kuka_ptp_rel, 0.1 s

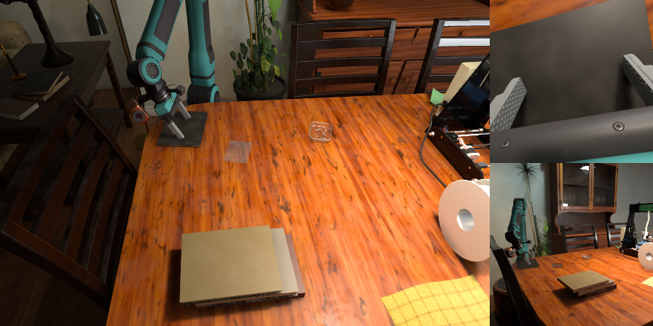R joints 21 -9 131 27 67 66, 490 -63 27, 7 42 -90, 99 -17 0, 109. Camera 1381 57 680, -71 8 -69, 11 99 0

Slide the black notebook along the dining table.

PTP_REL {A1 2.37, A2 -1.09, A3 0.92, A4 -0.27, A5 0.71, A6 -1.06}
GRIP(110.0)
